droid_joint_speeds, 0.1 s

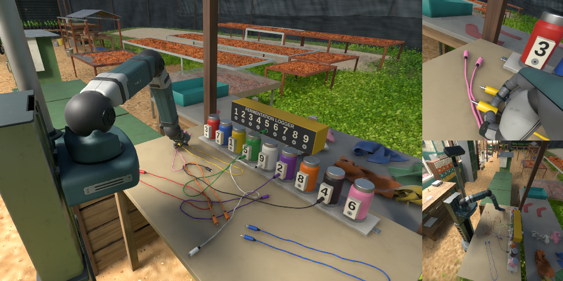R joints -44 73 88 -26 40, 500 467 868, -9 45 -89, 98 22 1, 0, tips 18 35 106, 18 57 108, 6 40 64. Torso joints 820. Base. Camera 5 -672 1540, 46 76 -46, 85 -52 0

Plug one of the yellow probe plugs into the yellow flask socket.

[0.13, -0.37, 0.37, 0.16, 0.48, 1.00, 0.000, 0.000, 0.000, 0.000, 0.000, 0.000, 0.000, 0.000, 0.000, 0.000, 0.000, 0.000, 0.00]
